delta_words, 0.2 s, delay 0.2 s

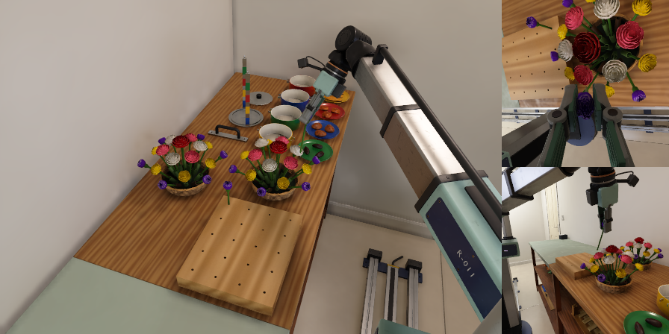R 162 552 893, -47 86 -21, 41 42 81, 16. Camera 773, 1 64 77, 100 -1 0

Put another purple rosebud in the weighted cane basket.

R right 6 down 28 away 110 tipnear 12 cw 5 tipleft 1 close 1
